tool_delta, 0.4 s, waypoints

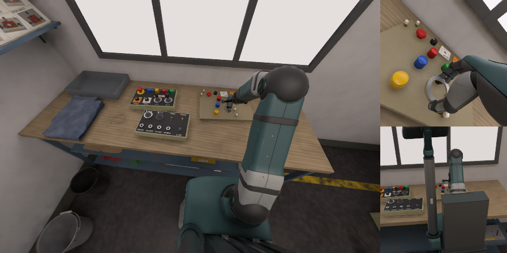R 273 657 619, 1 100 0, 17 0 99, 53, tips 15 11 124, 24 80 125, 6 79 125. Base. Camera 747, 0 82 57, 100 0 0

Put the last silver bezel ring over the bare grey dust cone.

R646458482500501472485t502527495i499486498m500487497 B500500500
